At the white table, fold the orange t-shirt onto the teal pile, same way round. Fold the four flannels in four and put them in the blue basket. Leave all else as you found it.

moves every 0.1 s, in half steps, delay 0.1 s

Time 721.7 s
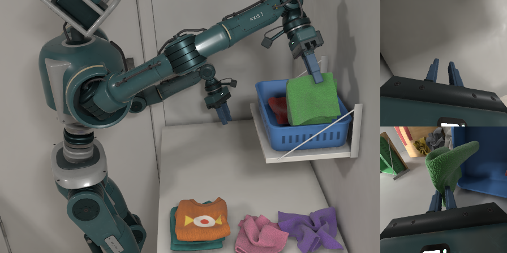C529 R569643546526581447498556583010e487617546 L519749706531593479445500417024e430719710

R500546496498502504500
R501552512494502503500e508510503
R502548520492502503500
R501536534492502501500
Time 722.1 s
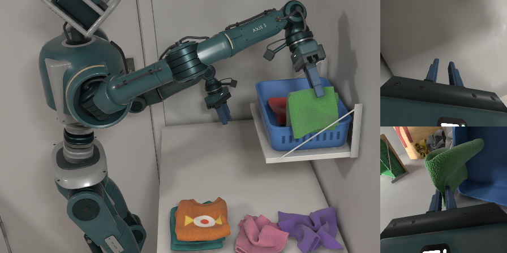C529 R569654547523579444498558581010e489619546 L519749706531593479445500417024e430719710

R500524542492502501500
R501512540492500499500
R501506532494500499500
hold
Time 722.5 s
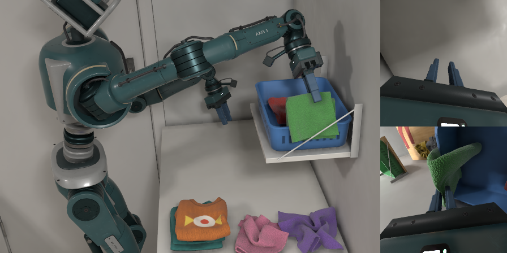C529 R569657554522577440498562578010e491620551 L519749706531593479445500417024e430719710

R499500506
hold
hold
R500500500498500500500
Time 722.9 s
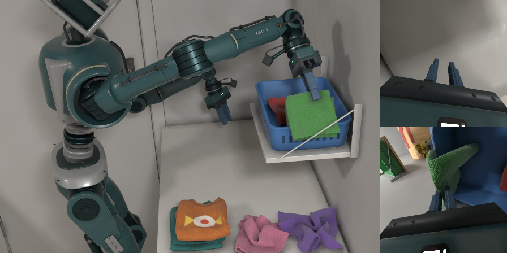C529 R569657555522576440498562578010e491620551 L519749706531593479445500417024e430719710

hold
hold
R500502498
R500506496
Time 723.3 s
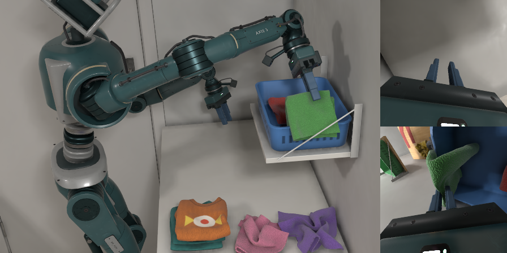C529 R569657555522576439498563578010e491620551 L519749706531593479445500417024e430719710

R501510494498500502500
R499510494
R499510494498502502500
R499510494
